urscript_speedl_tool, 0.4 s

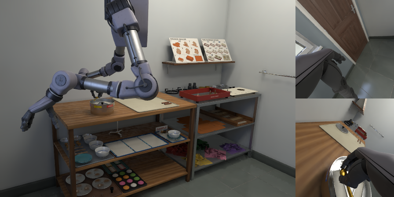R -403 470 1910, 2 100 1, 80 -2 59, 21, tips 14 30 124, 22 65 126, 5 66 125, -12 43 57, -28 40 52. L -422 362 931, 0 100 0, 100 0 8, 96, tips 15 12 123, 26 -105 124, 5 -106 125, -16 -106 122, -40 -102 103. Base. Camera 593, 1 24 97, 100 -3 0

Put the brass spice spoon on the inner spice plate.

speedl(in_tool([0.000, 0.007, 0.009, -0.02, 0.00, 0.21]), a=5) # right
rq_move(241) # right
set_thumb([0.000, 0.000, 0.000]) # right
set_index([0.000, 0.000, 0.000]) # right
set_middle([0.000, 0.000, 0.000]) # right
set_ring([0.000, 0.000, 0.000]) # right
set_little([0.000, 0.000, 0.000]) # right
speedl(in_tool([0.000, 0.000, 0.000, 0.00, 0.00, 0.00]), a=5) # left
rq_move(0) # left
set_thumb([0.000, 0.000, 0.000]) # left
set_index([0.000, 0.000, 0.000]) # left
set_middle([0.000, 0.000, 0.000]) # left
set_ring([0.000, 0.000, 0.000]) # left
set_little([0.000, 0.000, 0.000]) # left
set_base([0.000, 0.000, 0.000])
